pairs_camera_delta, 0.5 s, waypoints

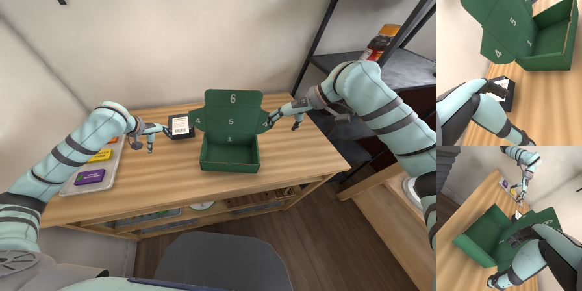R 218 -65 495, 3 52 85, -98 -15 12, 63, tips 13 2 105, 18 77 106, 4 77 105. L -223 -10 562, -5 63 78, -57 62 -54, 81, tips 13 11 103, 17 -86 105, 4 -90 105. Base. Head 6 46. Camera 1372, -1 -61 -79

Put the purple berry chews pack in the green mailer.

R: position x=-1 y=+0 z=+0 grip=+1 thumb thumb_x=+0 thumb_y=+0 thumb_z=+0 index index_x=+0 index_y=+0 index_z=+0 middle middle_x=+0 middle_y=+0 middle_z=+0 | L: position x=-178 y=+54 z=-5 rotation rx=+1.4 ry=-14.6 rz=-21.9 thumb thumb_x=+0 thumb_y=+0 thumb_z=+0 index index_x=+0 index_y=-3 index_z=-1 middle middle_x=+0 middle_y=+0 middle_z=+0 | base forward=+0 left=+0 turn_left=+0.0 | head pan=+0.1 tilt=+0.0
